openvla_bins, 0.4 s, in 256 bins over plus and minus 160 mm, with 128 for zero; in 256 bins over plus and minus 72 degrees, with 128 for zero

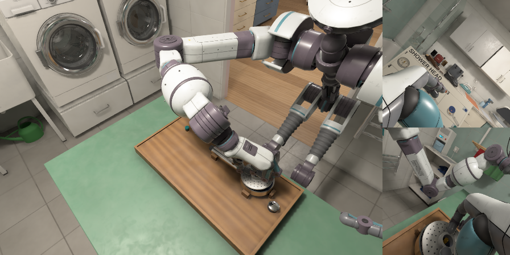R 203 152 710, 20 71 68, 88 18 -45, 15, tips 24 33 133, 26 82 135, 9 55 79. L 270 215 367, -93 -3 35, 29 -64 71, 119, tips 21 13 152, 30 -130 154, 6 -130 154. Camera 701, -5 -70 -71

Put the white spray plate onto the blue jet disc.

131 124 123 129 122 135 1 128 128 128 128 128 128 128 128 128 128 128 128 128 128 128 255 128 128 128 128 128 128 128 128 128
